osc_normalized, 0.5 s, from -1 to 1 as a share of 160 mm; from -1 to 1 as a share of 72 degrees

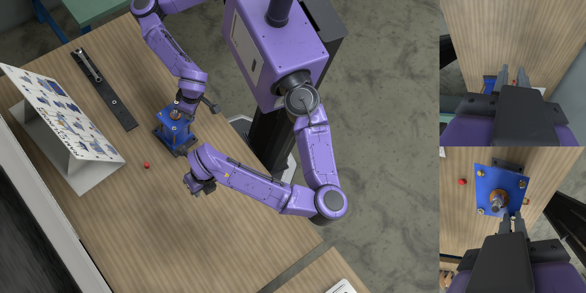R 320 45 178, 0 0 -100, -73 -68 0, 12. L 402 320 261, 0 0 -100, 98 17 0, 22. Base. Camera 667 755 1688, -24 -34 -91, -91 40 9

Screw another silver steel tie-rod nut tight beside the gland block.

[0.005, 0.000, 0.010, 0.000, -0.002, -0.191, 1.00, 0.000, 0.000, 0.000, 0.000, 0.000, 0.000, 0.53, 0.000, 0.000, 0.000]
